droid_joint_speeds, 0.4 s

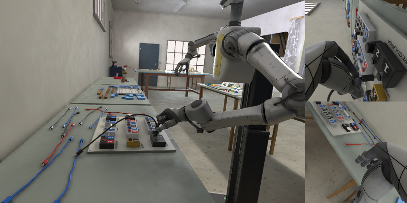R joints 69 135 -91 127 140 -43 -64, 308 -540 302, 0 0 -100, 71 71 0, 104, tips 9 -10 133, 25 112 135, 7 113 135, -11 113 131. L joints -30 57 -21 123 -24 -4 0, 416 346 97, 79 17 -60, -30 94 -13, 0, tips 18 -42 122, 19 -59 124, 7 -49 67, -11 -47 60. Torso joints 862. Base. Camera 316 1222 400, 13 -97 -20, -99 -15 5

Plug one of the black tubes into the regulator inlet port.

[0.00, 0.00, 0.00, 0.00, 0.00, 0.00, 0.00, 0.00, 0.000, 0.000, 0.000, 0.000, 0.000, 0.000, 0.000, 0.000, 0.000, 0.000, 0.000, 0.000, 0.01, -0.02, -0.01, -0.03, 0.00, 0.02, -0.01, 1.00, 0.000, 0.000, 0.000, 0.000, 0.000, 0.000, 0.000, 0.000, 0.000, 0.000, 0.000, 0.000, 0.000, 0.000, 0.000, 0.000]
